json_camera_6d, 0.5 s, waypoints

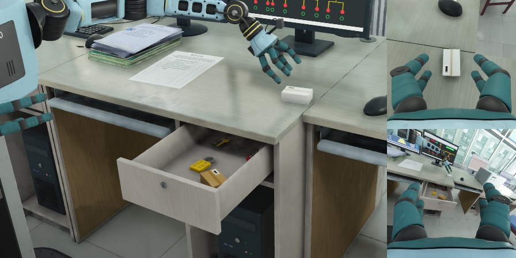R -317 -35 1076, 72 -30 62, 64 -6 -77, 112, tips 19 -66 131, 19 66 131, -19 66 131, -19 -66 131. L 271 -172 1618, 67 74 3, -45 44 -78, 81, tips 19 48 131, 19 -49 131, -19 -49 131, -19 49 132. Camera 841, -7 -88 -46
{"right": {"position": [-0.317, -0.035, 1.076], "rotation": [-0.272, -0.951, -0.149, 0.637, -0.062, -0.768], "gripper": 0.112, "thumb": [0.019, -0.066, 0.131], "index": [0.019, 0.066, 0.131], "middle": [-0.019, 0.066, 0.131], "ring": [-0.019, -0.066, 0.131]}, "left": {"position": [0.271, -0.172, 1.618], "rotation": [0.592, -0.508, -0.626, -0.447, 0.440, -0.779], "gripper": 0.081, "thumb": [0.019, 0.048, 0.131], "index": [0.019, -0.049, 0.131], "middle": [-0.019, -0.049, 0.131], "ring": [-0.019, 0.049, 0.132]}}

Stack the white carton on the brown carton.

{"right": {"position": [-0.317, -0.034, 1.077], "rotation": [-0.273, -0.950, -0.150, 0.637, -0.062, -0.768], "gripper": 0.112, "thumb": [0.019, -0.066, 0.131], "index": [0.019, 0.066, 0.131], "middle": [-0.019, 0.066, 0.131], "ring": [-0.019, -0.066, 0.131]}, "left": {"position": [0.309, -0.119, 1.627], "rotation": [0.592, -0.508, -0.625, -0.445, 0.440, -0.780], "gripper": 0.067, "thumb": [0.019, 0.041, 0.131], "index": [0.019, -0.041, 0.131], "middle": [-0.019, -0.043, 0.131], "ring": [-0.019, 0.041, 0.131]}}
